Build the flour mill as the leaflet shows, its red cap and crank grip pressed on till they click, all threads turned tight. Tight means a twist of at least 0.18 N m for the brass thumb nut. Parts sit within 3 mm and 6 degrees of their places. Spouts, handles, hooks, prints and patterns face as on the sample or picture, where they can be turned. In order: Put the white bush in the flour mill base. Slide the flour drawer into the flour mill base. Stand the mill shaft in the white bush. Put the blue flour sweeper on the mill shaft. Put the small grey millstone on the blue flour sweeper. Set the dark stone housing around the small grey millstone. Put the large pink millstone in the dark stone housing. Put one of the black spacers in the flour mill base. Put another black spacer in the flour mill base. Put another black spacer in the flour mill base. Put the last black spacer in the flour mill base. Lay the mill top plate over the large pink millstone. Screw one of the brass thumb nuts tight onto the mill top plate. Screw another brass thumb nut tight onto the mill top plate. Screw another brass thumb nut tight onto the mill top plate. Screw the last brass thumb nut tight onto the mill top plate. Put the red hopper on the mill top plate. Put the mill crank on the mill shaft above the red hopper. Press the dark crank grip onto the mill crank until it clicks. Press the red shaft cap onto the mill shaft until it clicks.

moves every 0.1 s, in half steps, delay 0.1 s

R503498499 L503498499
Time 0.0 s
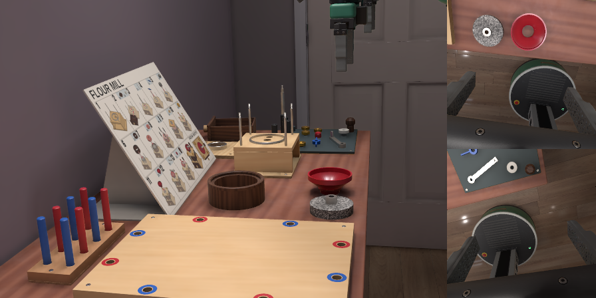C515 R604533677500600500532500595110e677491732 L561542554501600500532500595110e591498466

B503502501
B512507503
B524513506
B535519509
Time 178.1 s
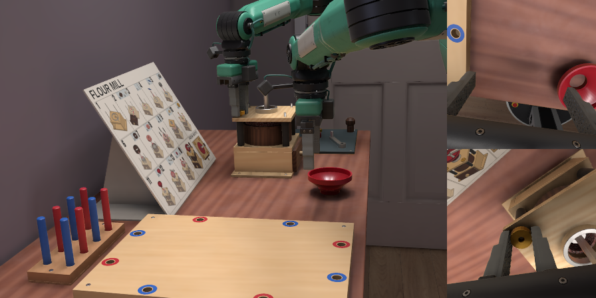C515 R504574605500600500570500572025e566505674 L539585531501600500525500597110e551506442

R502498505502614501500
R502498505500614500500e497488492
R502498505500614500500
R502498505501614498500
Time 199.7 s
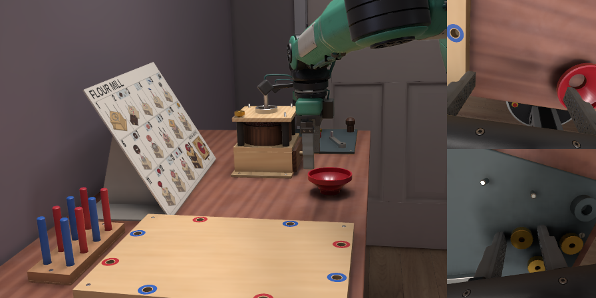C515 R556610687500600501482499598039e632519727 L540585531501600500525500597110e551506442

R502498501500500500461
hold
hold
hold
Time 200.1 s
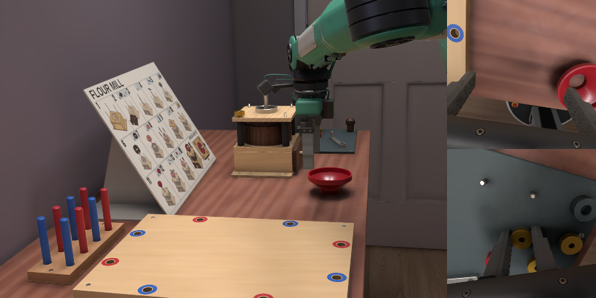C515 R556610687500600500482500598025e632519727 L539585531501600500525500597110e551507442

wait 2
R501488498
R501474498
R497454492500496500500e499478502
R490440483500494500500
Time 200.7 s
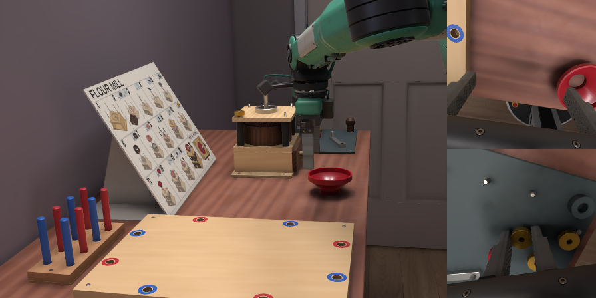C515 R556607687500600500482500598025e633518728 L539585531501600500525500597110e551507442

R475430466500492500500
R460428450500490500500
R449432439500488500500
R447438434500490500500
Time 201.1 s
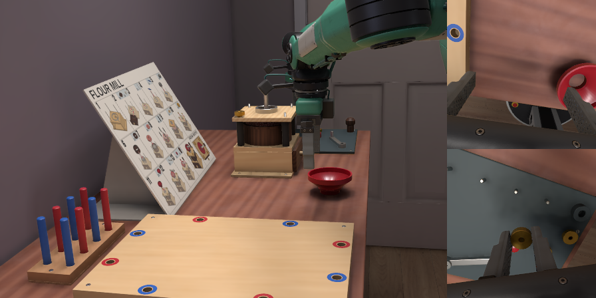C515 R550593679500600500475500597025e628513726 L540585531501600500525500597110e552507442

R445442431500490500500
R446446429500490500500e421478465
R442448428500490500500e419476459
R441452427500490500500e418476452
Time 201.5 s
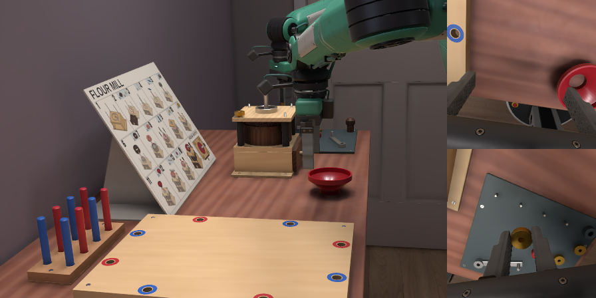C515 R537581664500600500468500595025e613509720 L539585531501600500525500597110e551507442

R441458427499488502500
R441460425499488502500
R440462424500490500500
R440468424500490500500
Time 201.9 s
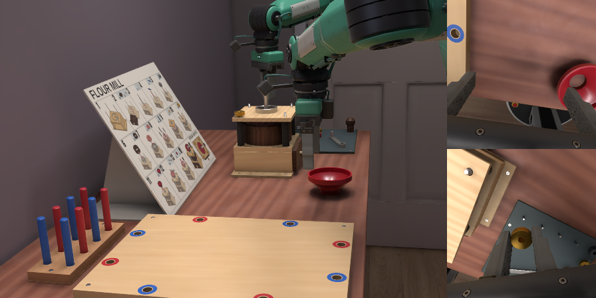C515 R524572648500600500460500592025e597505710 L539585531501600500525500597110e552507442

R445476431499490502500
R456484444499490502500
R470490462e462494459
R483494478500496500500
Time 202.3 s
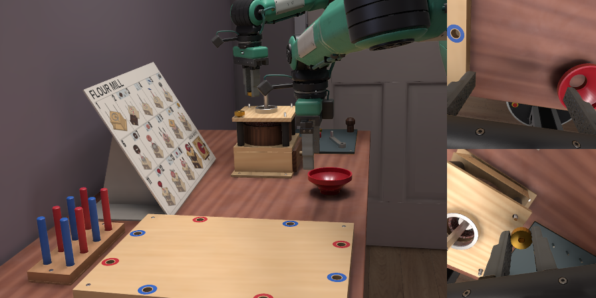C515 R513568635500600500454500589025e583503698 L539585531501600500525500597110e552507442

R494496489
hold
R502498501499500502500
hold
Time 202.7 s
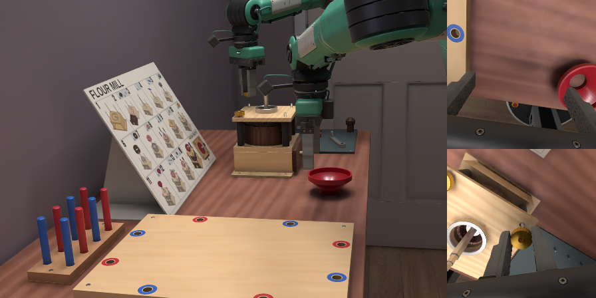C515 R511567633500600500453500588025e580502695 L539585531501600500525500597110e552507442

R502500501
R502510501
R503520503
R503524503
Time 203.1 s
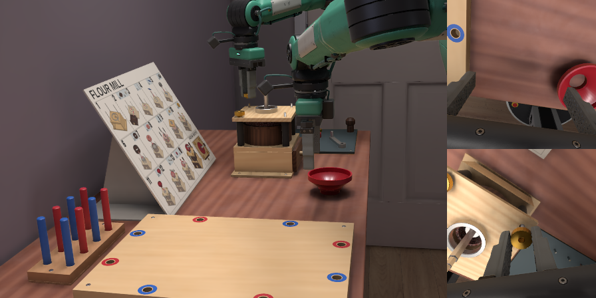C515 R511569633500600500453500588025e580503695 L539585531501600500525500597110e552507442

R503522503
R502518501
R502512501
R502506501
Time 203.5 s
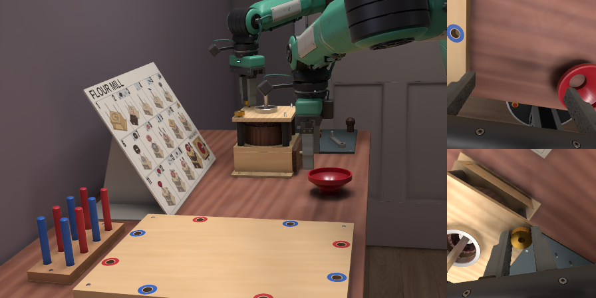C515 R511574633500600500453500588025e580505695 L539585531501600500525500597110e552507442

hold
hold
R502502501500528500500
R502502501500558500500
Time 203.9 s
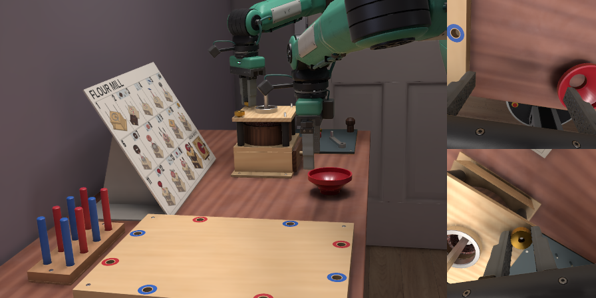C515 R511574633500600500454500589025e580506695 L539585531501600500525500597110e552507442

R502502501500586500500
R502502501500604500500e496492494
R502502501500612500500
R502502501500616500500
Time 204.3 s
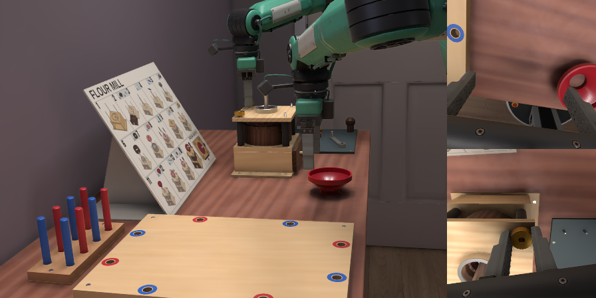C515 R511574633500600500517500598025e580505695 L540585531501600500525500597110e552507442

R502502501500616500500
R502502501500614500500
R502502501500614500500e496492494
R502502501500614500500
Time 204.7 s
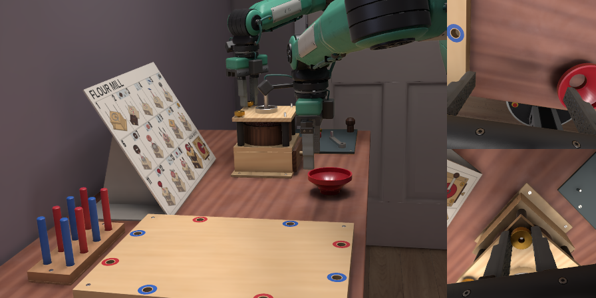C515 R511574633500600500585500553025e580504695 L540585531501600500525500597110e552507442

R502502501501614498500
R502502501501614498500
R502502501500614500500
R500502500500616500500e493492491
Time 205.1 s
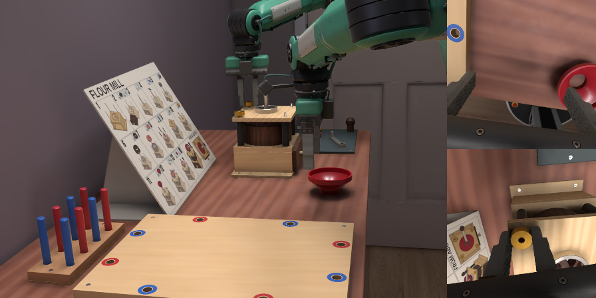C515 R511574633500600500596500474025e580502694 L540585531501600500525500597110e552507442

R500502500501614498500
R500502500500614500500
R500502500500614500500
R500500500500614500500e495488491
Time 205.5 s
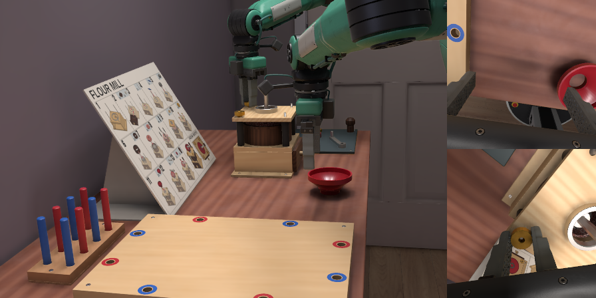C515 R511574633500600500546500411025e580500694 L540585531501600500525500597110e552507442

R500502500500616500500
R500502500500614500500
R500502500500616500500
R500502500500616500500
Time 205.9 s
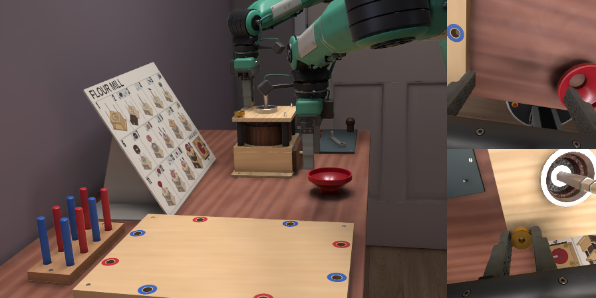C515 R511574633500600500465500406025e580497693 L540585531501600500525500597110e551507442

R502502501500614500500e495484490
R502502501500614500500
R502502501501614498500
R502502501501614498500
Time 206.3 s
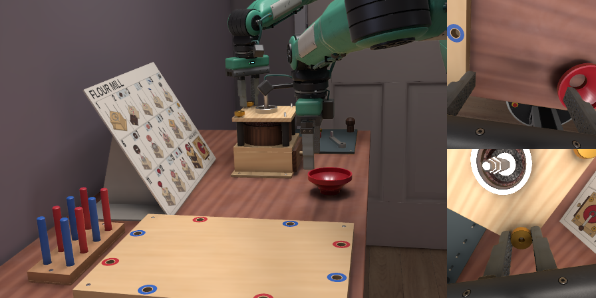C515 R511574633499600500407499463025e579494692 L539585531501600500525500597110e551507442

R502500501500614500500
R502500501501610498500
R502500501501588498500
R502500501500564500500
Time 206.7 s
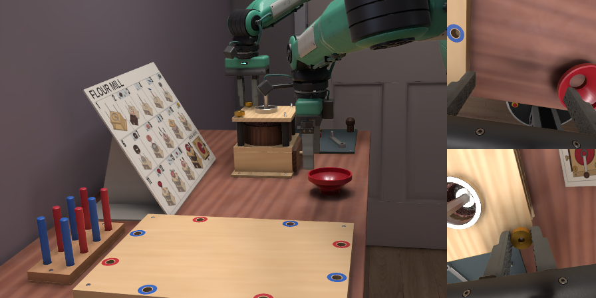C515 R511574633500600500409500541025e579492691 L539585531501600500525500597110e552507442

R502500501500536500500
R502500501500514500500
hold
hold
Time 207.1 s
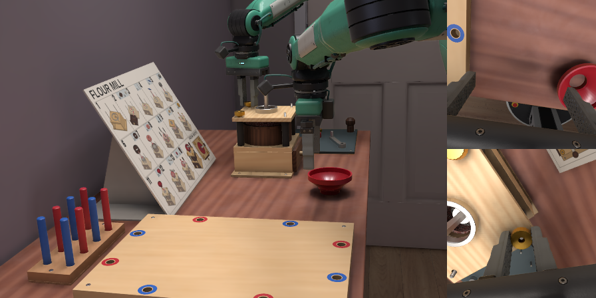C515 R511574633500600500420499560025e579490690 L539585531501600500525500597110e552507442

R502502501500472500510e497502497
R502502501500440500507
R502500501500414500500
R502498501500398500500
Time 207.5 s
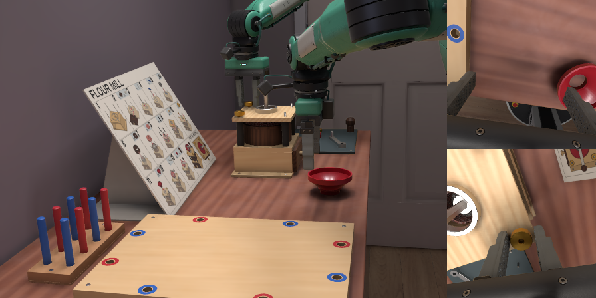C515 R511575633500600500407500536032e579491690 L539585531501600500525500597110e552507442

R502496501500388500500
R502498501500386500500
R504498501500386500500e497514501
R504498501498388499500
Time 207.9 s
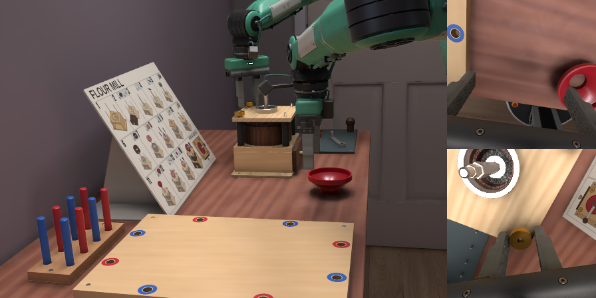C515 R511575633500600501410500456032e579495692 L539585531501600500525500597110e552507442

R502498501498388499500
R502500501500388500500
R502498501499388502500e499510502
R502498501499386502500
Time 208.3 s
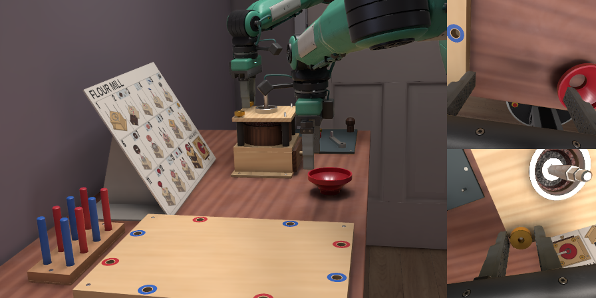C515 R511575633500600501471501404032e579498693 L539585531501600500525500597110e552507442

R502498501500386500500
R504500500500388500500
R502498501498386499500e499512502
R502498501498386499500
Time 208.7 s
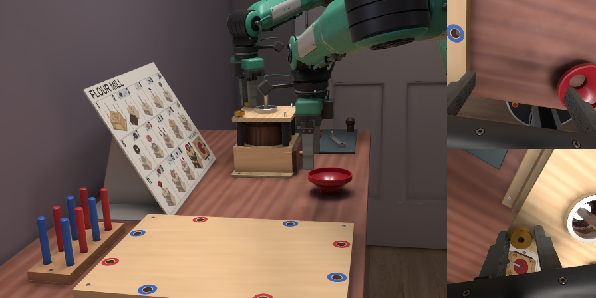C515 R511575633500600501551501414032e579500693 L539585531501600500525500597110e552507442

R502498501500388500500
R504500501500386500500
R502498501500388500500e498510499
R503498499497388501500
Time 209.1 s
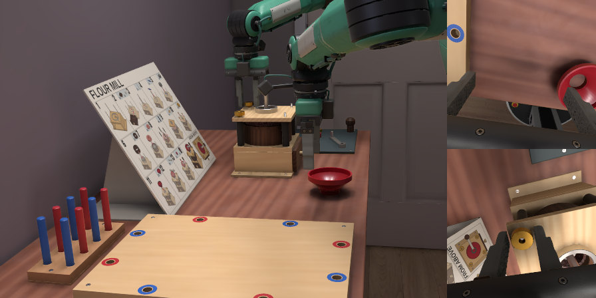C515 R511575633500600501598500480032e580502694 L539585531501600500525500597110e552507442

R503498499498386499500e500504500
R504498501500386500500
R502498501500388500500
R502500501500386500500
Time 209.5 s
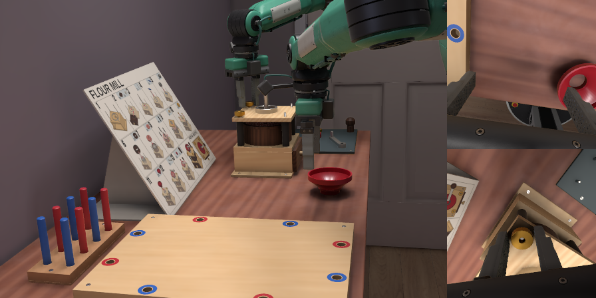C515 R511574633500600500581500558032e580503694 L539585531501600500525500597110e552507442

R502498501500386500500
R502498501500388500500e500506500
R504498501498388499500
R502498501498390499500
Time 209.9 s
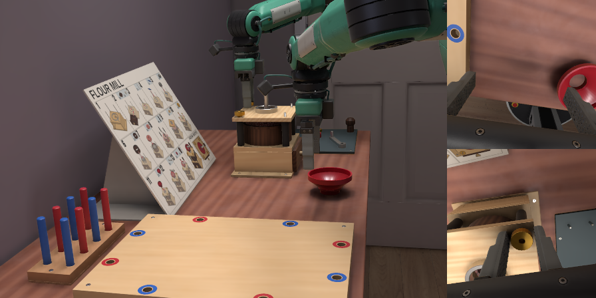C515 R511575633500600500512500599032e580505695 L539585531501600500525500597110e552507442

R502498501500404500500
R502498501499422502500e497498497
R503500499500446500500
R504498501500464500500
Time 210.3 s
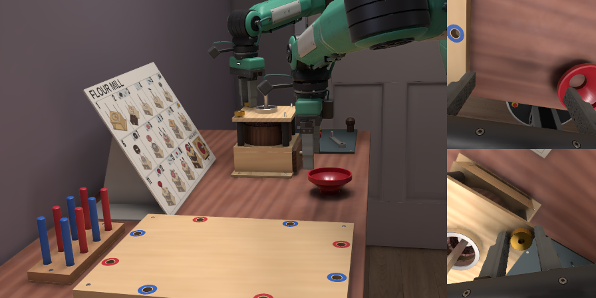C515 R511575633500600500449500586032e580506695 L539585531501600500525500597110e552507442

R504498501500482500500
R502498501
hold
hold
R502498501500528500468
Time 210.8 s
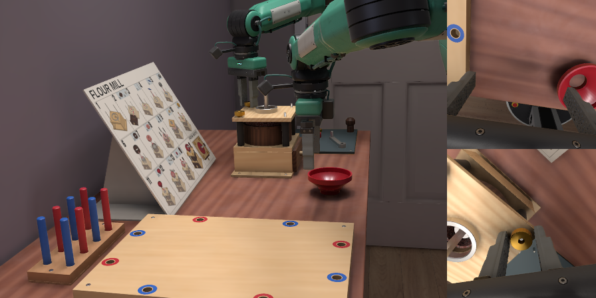C515 R511575633500600500439500580032e580506695 L539585531501600500525500597110e552507442

R502498501500558500500
R502498501500586500500
R502498501502604501500
R502498501502612501500
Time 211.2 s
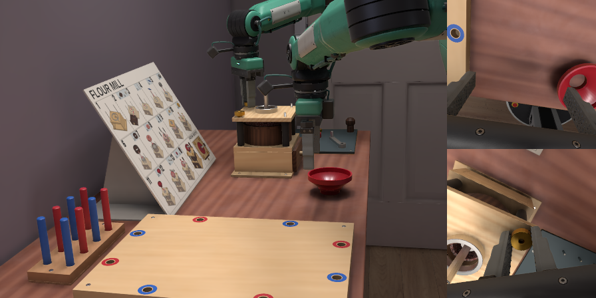C515 R511575633500600500473500596024e580506695 L539585531501600500525500597110e552507442

R502498501500612500500e499492497
R503498499502614501500
R503498499502614501500
R503498499500612500500
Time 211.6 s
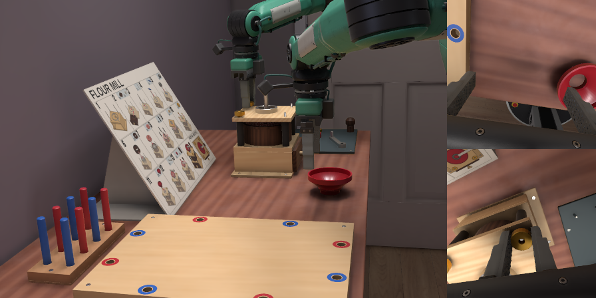C515 R511575633500600500552500585024e580504695 L539585531501600500525500597110e552507442

R503498499500612500500
R503498499500612500500e496492494
R503498499500614500500
R501498498500614500500
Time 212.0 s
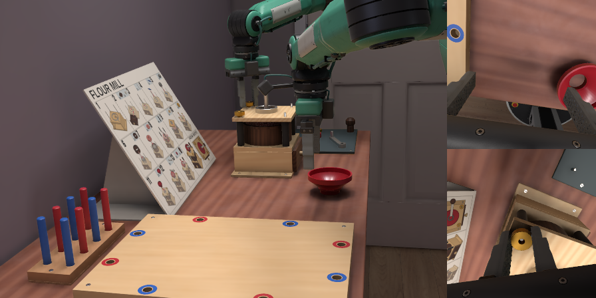C515 R511575633500600500598500520024e580503695 L539585531501600500525500597110e552507442

R501498498500614500500
R501498498500614500500e495488491
R501498498500612500500
R501498498501614498500
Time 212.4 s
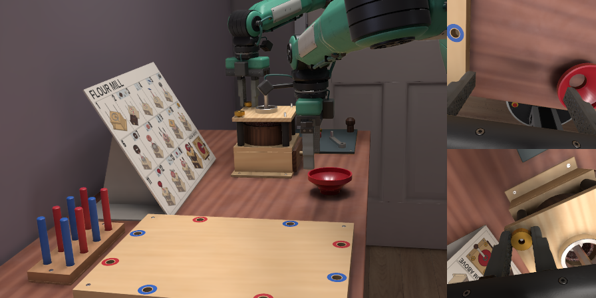C515 R511575633499600500581500441024e580501694 L540585531501600500525500597110e552507442

R500498500501614498500
R500498500500612500500
R500498500502612501500e497488492
R500498500502614501500
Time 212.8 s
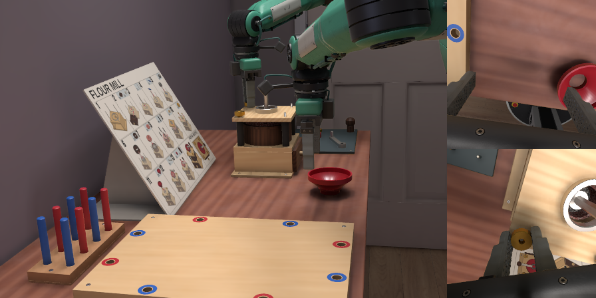C515 R512575633500600500511500401024e580499694 L540585531501600500525500597110e552507442

R500498500502614501500
R500498500502614501500
R499498502502614501500e495482490
R499498502502614501500
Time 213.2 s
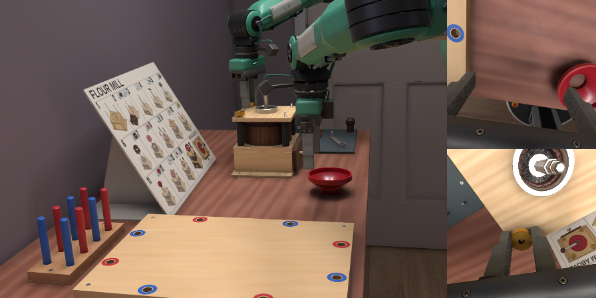C515 R511575633500600500434500425024e580497693 L539585531501600500525500597110e552507442

R499498502503614499500
R499498502503614499500
R501498503501612498500
R501498503500596500500
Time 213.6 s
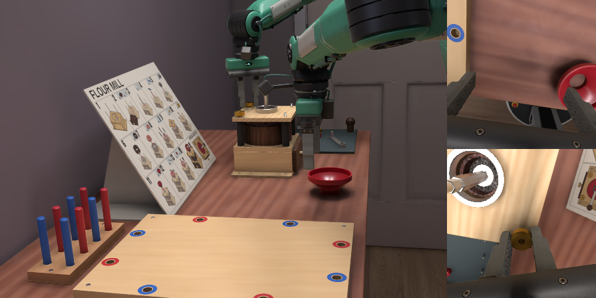C515 R511575633500600500400500498024e579494691 L539585531501600500525500597110e552507442

R501498503500576500500
R501498503500556500500
R502498501500538500500e497490492
R502498501500520500500
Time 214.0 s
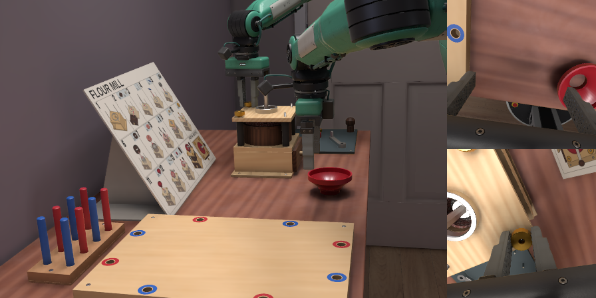C515 R511575633500600500415500553024e579492691 L539585531501600500525500597110e552507442

hold
hold
R501498503500472500510
R501498503500440500508
